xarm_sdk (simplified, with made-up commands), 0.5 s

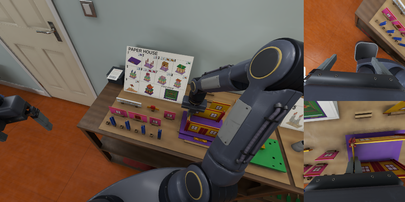R 377 -335 105, 0 0 -100, -55 -84 0, 2. L 324 278 362, 0 0 -100, 0 -100 0, 110. Base. Camera 45 -22 726, 60 -18 -78, -29 -96 0
right.set_servo_cartesian([377.3, -334.7, 105.0, 180.0, 0.0, -33.3])
right.set_gripper_position(16)
left.set_servo_cartesian([324.0, 277.9, 361.6, -180.0, 0.1, 0.0])
left.set_gripper_position(850)
base.move(0.0, 0.0, 0.0)

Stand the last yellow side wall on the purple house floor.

right.set_servo_cartesian([377.3, -334.7, 104.3, 179.9, 0.0, -33.3])
right.set_gripper_position(201)
left.set_servo_cartesian([323.9, 277.7, 361.8, -180.0, 0.0, 0.0])
